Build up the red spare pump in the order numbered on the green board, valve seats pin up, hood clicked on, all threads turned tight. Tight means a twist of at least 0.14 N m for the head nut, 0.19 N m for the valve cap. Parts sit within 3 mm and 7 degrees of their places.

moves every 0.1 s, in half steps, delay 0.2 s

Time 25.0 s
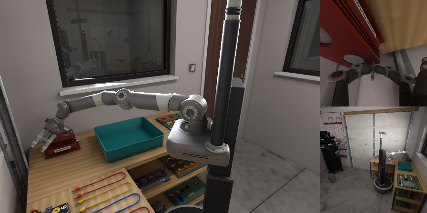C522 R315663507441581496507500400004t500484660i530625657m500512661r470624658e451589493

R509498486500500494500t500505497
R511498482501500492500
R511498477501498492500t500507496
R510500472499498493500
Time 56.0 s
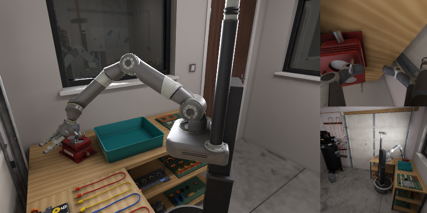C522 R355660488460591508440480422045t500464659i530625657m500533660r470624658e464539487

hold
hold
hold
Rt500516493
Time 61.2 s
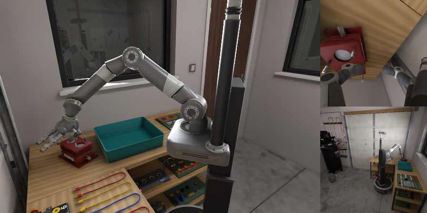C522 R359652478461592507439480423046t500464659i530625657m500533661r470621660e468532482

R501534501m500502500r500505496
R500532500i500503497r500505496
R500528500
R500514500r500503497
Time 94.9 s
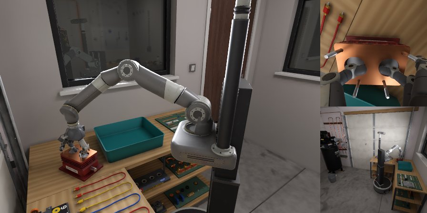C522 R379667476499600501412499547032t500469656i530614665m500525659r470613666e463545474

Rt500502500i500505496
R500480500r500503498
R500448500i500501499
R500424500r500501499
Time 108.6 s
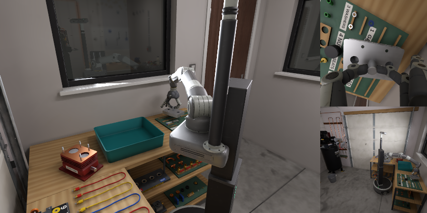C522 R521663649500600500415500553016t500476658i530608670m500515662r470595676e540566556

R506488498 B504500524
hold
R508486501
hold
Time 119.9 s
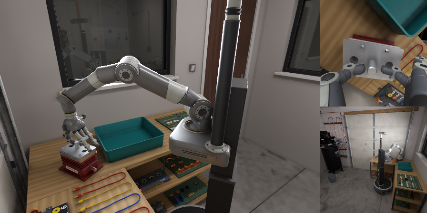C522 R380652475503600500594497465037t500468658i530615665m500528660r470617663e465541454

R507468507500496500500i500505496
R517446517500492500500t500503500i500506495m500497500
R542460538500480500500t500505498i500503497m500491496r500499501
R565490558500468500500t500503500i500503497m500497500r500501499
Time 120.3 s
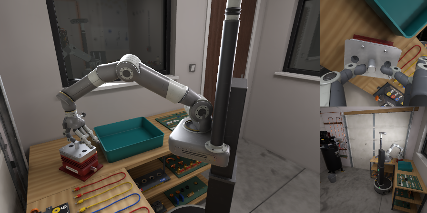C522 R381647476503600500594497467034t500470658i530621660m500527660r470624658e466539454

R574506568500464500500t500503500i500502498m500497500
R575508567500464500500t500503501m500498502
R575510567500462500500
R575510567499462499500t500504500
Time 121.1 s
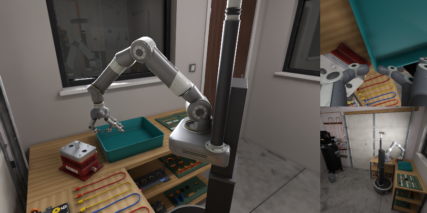C522 R412648504502600501598498520015t500478657i530621660m500517659r470624658e481520469

R574510568500464500500e534480550
R575510567500464500500e533484546
R575510567500464500500r500503497e533488543
R575510567500464497500e533490543
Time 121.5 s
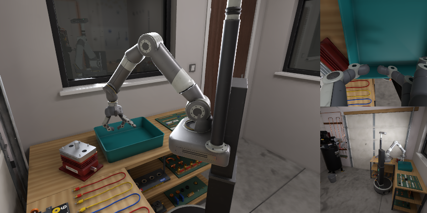C522 R429650520501600502588499547018t500478658i530622660m500520660r470622659e489514479

R574510568500464497500
R573510567500464500500
R574510565500464500500
R575510567500464500500
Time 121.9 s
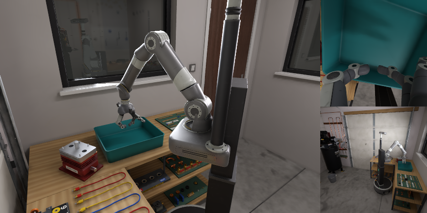C522 R445652535501600502571498570018t500478658i530622660m500520660r470622659e497512489

R575510567500464500500
R574510568500464500500
R574510568499464499500
R575510567499464499500
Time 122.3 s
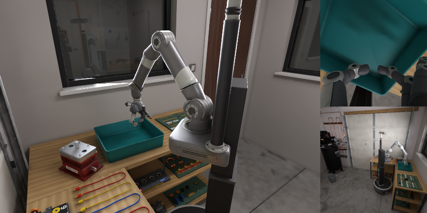C522 R462655550500600502548499588019t500478658i530622660m500520660r470622659e505511499

R575510567500464500500
R575510567500462500500
R574510568500462500500
R574512568500464500500
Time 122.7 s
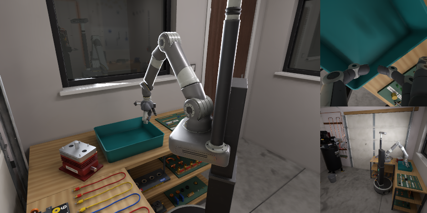C522 R479657565500600501521499598019t500478658i530622660m500520660r470622659e513513510

R574518565500464500500e549520550
R575522567500464500500
R575530567500464500500
R573536567500464500500
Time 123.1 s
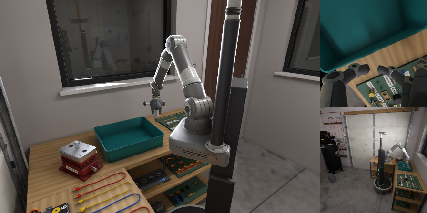C522 R495661580500600500492500600019t500478658i530622660m500520660r470622659e523516521

R574538568501464499500
R574536565501464499500
R569534559500466500500
R561530553501470501500
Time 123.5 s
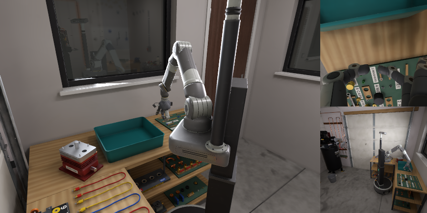C522 R512669596500600500464500593019t500478658i530622660m500520660r470622659e534525533

R547524544503476500500
R534516532501484499500
R516508515501492499500
hold
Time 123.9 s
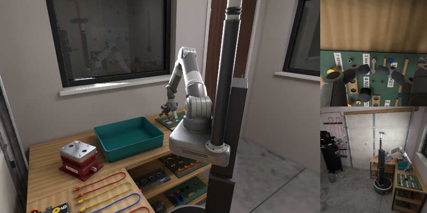C522 R524675607500600500445500584019t500478658i530622660m500520660r470622659e543534541

hold
hold
hold
hold
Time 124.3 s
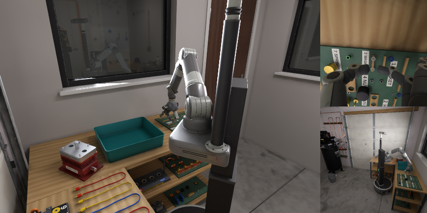C522 R525675608500600500444500583019t500478658i530622660m500520660r470622659e544535542

R500500500
R499502501
hold
R499500499
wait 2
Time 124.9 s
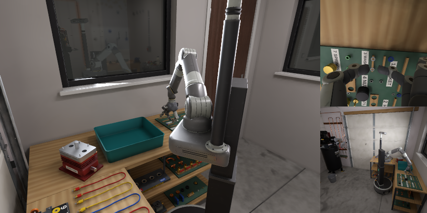C522 R525676608500600500444500583019t500478658i530622660m500520660r470622659e544535542

R500526500
R500550500
R500554500
R500542500
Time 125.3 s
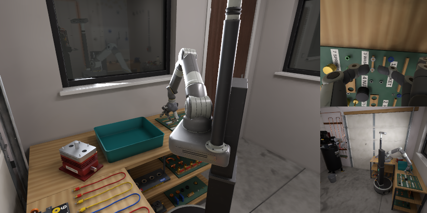C522 R525678608500600500444500583019t500478658i530622660m500520660r470622659e543536543

R499530499
R499520499
R500510500
hold
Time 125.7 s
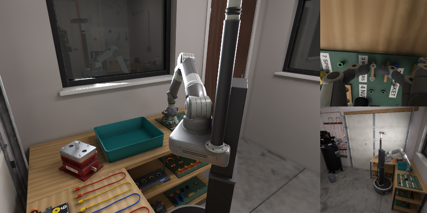C522 R525688608500600500444500583019t500478658i530622660m500520660r470622659e542543547

Rr500502498
Rt500504500i500503497m500496500
Rt500505500m500495500
Rt500505500m500495500
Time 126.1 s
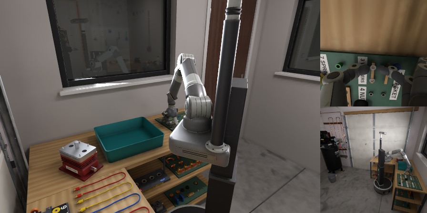C522 R525689608500600500444500583018t500478658i530621660m500519660r470622659e542544547

Rt500504500m500495500
Rt500504500m500495500
Rm500495500
Rt500500499m500498499
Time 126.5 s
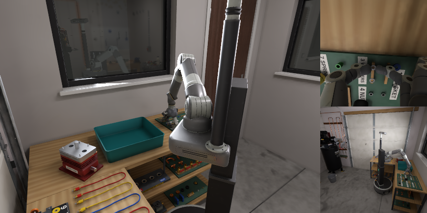C522 R525689608500600501444500583008t500483658i530621661m500514660r470622660e542544547

Rt500500498i500500499m500497497r500499501
Rt500501498i500497503r500496503
Rt500503499i500496503m500496499r500495504
Rm500497500r500495504
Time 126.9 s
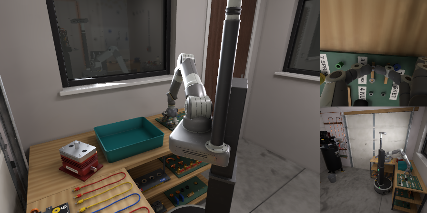C522 R525689608500600500444500583005t500483658i530619662m500512659r470621660e542544547

Ri500499501m500498500r500493505
Ri500496503m500498499
R500500500t500502500m500497499
R500496500t500502499i500498501r500492506
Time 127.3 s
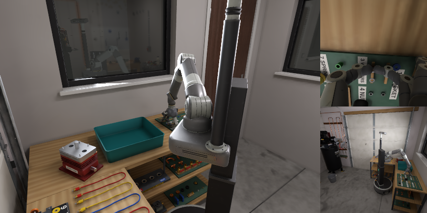C522 R525689608500600501444499583001t500485657i530616664m500510659r470618662e542543547

R500490500t500502499i500497502m500496498r500492505
R500484500t500502499i500496503r500492505
R497476497i500494504m500497499r500493504
R485460484499496501500i500496502r500492504
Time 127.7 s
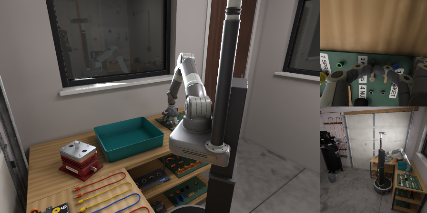C522 R525687608500600501444499583000t500487657i530612667m500507659r470610668e543543547

R479456476500494500500i500499500r500493504
R487476485t500502500i500498501e501480489
Ri500495502e506500500
Ri500495503m500497499
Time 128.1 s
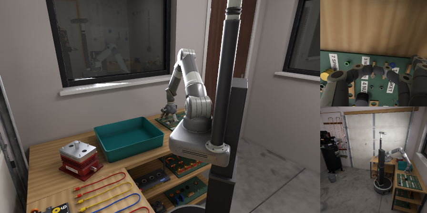C522 R522679605500600501442499581000t500487657i530607670m500507659r470601673e542536543

Rt500501500m500499500r500501499
Ri500502499r500505497
R505498503i500504497r500506497
R519490515500502500500t500498500i500510494m500503500r500511494
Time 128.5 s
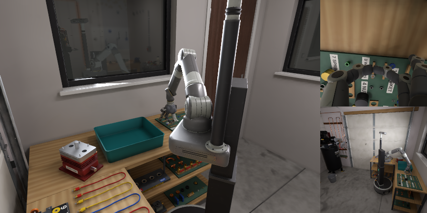C522 R522680605500600501442500581000t500487657i530602673m500507659r470601673e543536543

R530482522500504500500t500493500i500516489m500509500r500516489
R529480520t500491501i500516489m500512501r500516489
R520486517499502501500t500493500i500513490r500513490
R509494510
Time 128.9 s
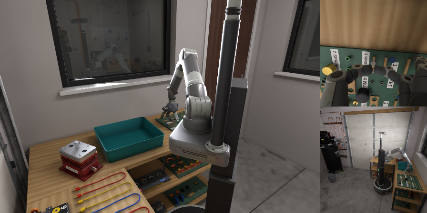C522 R526677608500600501443500582005t500484658i530615665m500512659r470615665e545536543

R504500502t500498500m500502500
hold
hold
R499524499
R499550499
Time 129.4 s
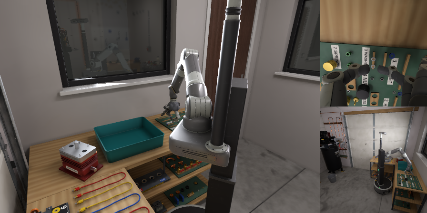C522 R528676610500600500444500583018t500478658i530625657m500520660r470625657e547536543

R499554501
R499544501501500499500
R500530497
R499520499
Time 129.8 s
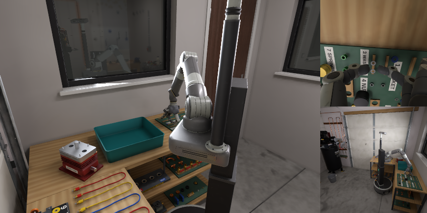C522 R528684610500600500444500583018t500478658i530625657m500520660r470625657e546541546

hold
R500502500
hold
Rt500506500m500495500
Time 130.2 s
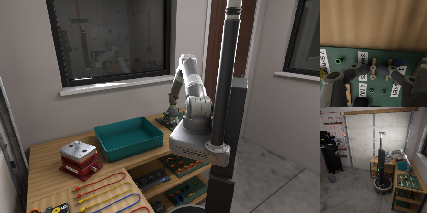C522 R528689610500600500444500583018t500478658i530625657m500520660r470625657e545545548

hold
R500500500m500495500
Rt500504500m500495500
Rt500503500m500495500
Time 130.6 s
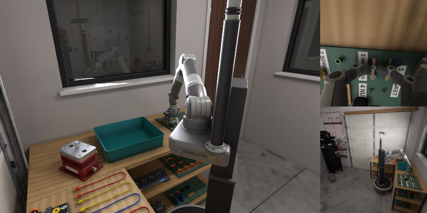C522 R528689610500600500444500583010t500482658i530625657m500516660r470625657e545544548

Rt500503500m500495500
Rt500500499i500499500m500498499r500499501
Rt500501498i500496503m500496497r500496504
Ri500493506r500492507
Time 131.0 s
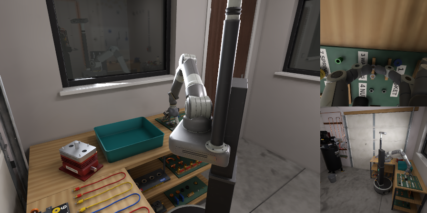C522 R528689610500600500444500583004t500484659i530625657m500512661r470625657e545544548

Rt500503498i500492506m500495497r500491507
Ri500492506m500495498r500492507
Ri500492506r500492506
Ri500492505r500492506
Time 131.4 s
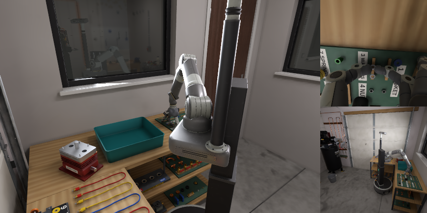C522 R528689610500600501444500583005t500484658i530617663m500512660r470619662e545544548

R501500499i500492505r500492506
R501494499i500492505r500492505
R499486499i500492504
R497480500
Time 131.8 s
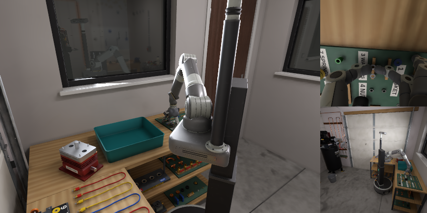C522 R528688610500600501444499583005t500484658i530607670m500512660r470611668e545544547

R491468492500498500500i500496502r500495503
R477452475500494500500r500494503
R462440457499490499500
R448434444499488499500r500496502
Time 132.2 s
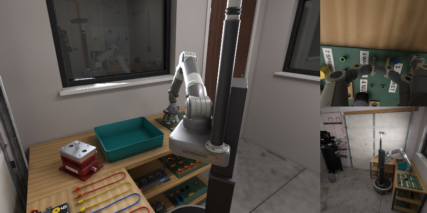C522 R527683608500600501443499582005t500484658i530600673m500512660r470606671e545541546

R443432438500486500500
R443432436499486501500
R443434436497486500500
R439438434497484500500
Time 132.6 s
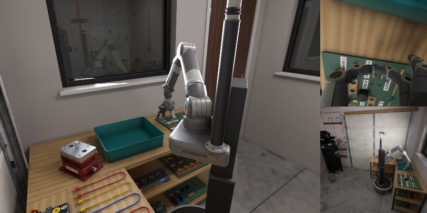C522 R515668596500600501435499576005t500484658i530600674m500512660r470601673e541527535

R436450431499484499500e486458451
R432464427499484499500
R429476424497482500500
R427484421497482500500
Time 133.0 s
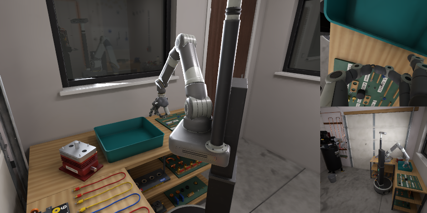C522 R502655580501600501426500567005t500484658i530600674m500512660r470600674e537515523

R427486421499482501500
R427486421499482501500
R427488421500482500500
R427488421500482500500
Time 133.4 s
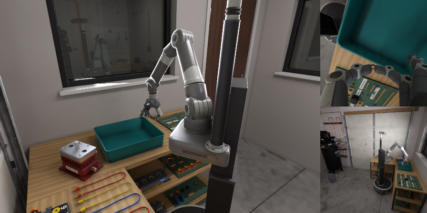C522 R485651562500600501417500556005t500484658i530600674m500512660r470600674e531510514

R427486421499482501500
R428486422499482501500
R428486422499480499500
R427486421499480499500
